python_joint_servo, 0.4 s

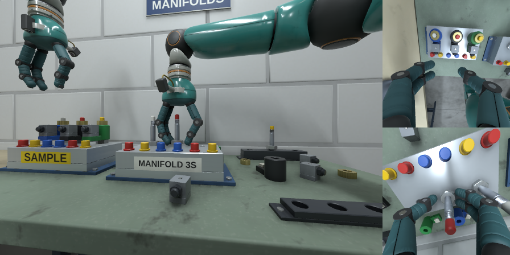R joints 128 29 -75 77 101 -93 1, 504 75 75, 0 2 -100, 25 97 2, 34, tips 0 -26 145, 12 25 147, -12 25 146. L joints 135 97 -78 93 -69 112 -60, 462 397 217, 1 -1 -100, 0 -100 1, 44, tips 0 32 146, 12 -30 147, -12 -30 147. Torso joints 370. Base. Head 6 0. Camera 183 9 105, 99 10 0, 10 -99 0
right.servo_j([2.236, 0.510, -1.313, 1.349, 1.767, -1.626, 0.019])
right.gripper.move(0.034)
right.move_thumb(0.000, -0.026, 0.145)
right.move_index(0.012, 0.025, 0.147)
right.move_middle(-0.012, 0.025, 0.146)
left.servo_j([2.356, 1.686, -1.367, 1.626, -1.206, 1.955, -1.044])
left.gripper.move(0.044)
left.move_thumb(0.000, 0.032, 0.146)
left.move_index(0.012, -0.030, 0.147)
left.move_middle(-0.012, -0.030, 0.147)
torso.move(0.370)
base.move(0.000, 0.000, 0.000)
head.move(0.103, 0.002)

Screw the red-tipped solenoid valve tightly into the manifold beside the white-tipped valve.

right.servo_j([2.208, 0.495, -1.267, 1.324, 1.737, -1.661, -0.912])
right.move_thumb(0.000, -0.027, 0.145)
right.move_index(0.012, 0.024, 0.147)
right.move_middle(-0.012, 0.026, 0.146)
left.servo_j([2.357, 1.686, -1.367, 1.625, -1.206, 1.956, -1.044])
left.gripper.move(0.045)
head.move(0.103, 0.000)
